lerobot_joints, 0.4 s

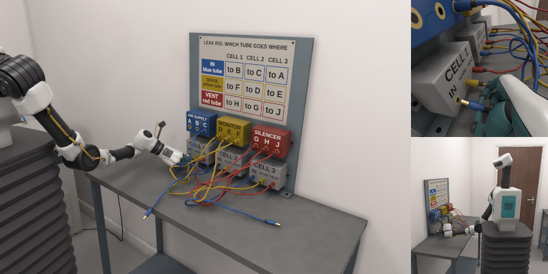R joints 21 5 58 -52 -61 142, 568 -405 27, 68 -21 -71, -31 -95 -1, 2, tips 18 33 107, 20 56 109, 6 45 63, -10 43 56, -22 42 51. Torso joints 443. Base. Camera -557 -994 636, 86 37 -36, 40 -91 1
{"j1.pos": 21.4, "j2.pos": 4.8, "j3.pos": 58.3, "j4.pos": -51.5, "j5.pos": -61.1, "j6.pos": 141.8, "grip.pos": 2, "thumb_x.pos": 17.7, "thumb_y.pos": 33.1, "thumb_z.pos": 106.7, "index_x.pos": 19.9, "index_y.pos": 55.6, "index_z.pos": 109.5, "middle_x.pos": 6.2, "middle_y.pos": 45.2, "middle_z.pos": 62.6, "ring_x.pos": -10.4, "ring_y.pos": 42.6, "ring_z.pos": 55.7, "little_x.pos": -22.0, "little_y.pos": 41.9, "little_z.pos": 51.0, "t1.pos": 442.6, "forward.pos": 0.0, "left.pos": 0.0, "turn_left.pos": 0.0}

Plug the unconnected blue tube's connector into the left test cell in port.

{"j1.pos": 23.7, "j2.pos": 5.1, "j3.pos": 56.4, "j4.pos": -48.8, "j5.pos": -62.3, "j6.pos": 139.3, "grip.pos": 0, "thumb_x.pos": 18.2, "thumb_y.pos": 41.4, "thumb_z.pos": 101.7, "index_x.pos": 20.9, "index_y.pos": 42.5, "index_z.pos": 101.8, "middle_x.pos": 6.3, "middle_y.pos": 44.4, "middle_z.pos": 63.3, "ring_x.pos": -10.6, "ring_y.pos": 42.9, "ring_z.pos": 55.4, "little_x.pos": -21.5, "little_y.pos": 41.4, "little_z.pos": 51.5, "t1.pos": 442.4, "forward.pos": 0.1, "left.pos": 0.0, "turn_left.pos": 0.0}
